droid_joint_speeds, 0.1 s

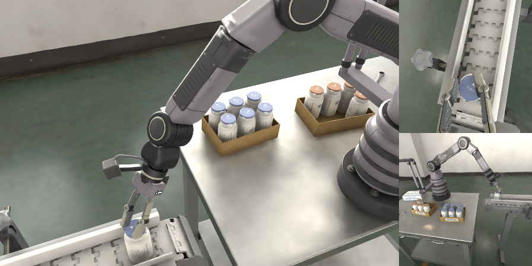R joints 9 59 86 68 18 83, 600 -32 120, 49 22 -84, 42 -91 0, 24. Camera 618 353 683, -27 -69 -67, -93 36 0

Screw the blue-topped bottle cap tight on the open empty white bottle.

[0.16, 0.21, -0.54, -0.70, 0.91, -0.46, 0.74]
